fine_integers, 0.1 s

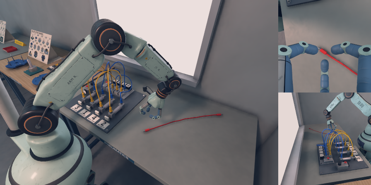R 378 -222 98, -25 35 -90, 77 -49 -41, 31, tips 0 -23 133, 20 11 132, -20 12 132. Base. Camera -125 -522 693, 65 46 -60, 57 -82 -1
37818,-22247,9810,-23829,-12569,810,3072,0,-2337,13257,2030,1114,13230,-2034,1186,13212,0,0,0

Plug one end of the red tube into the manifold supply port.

37313,-23799,7543,-23485,-12565,2563,3113,0,-2373,13263,2026,1103,13237,-2065,1195,13219,2,3,0
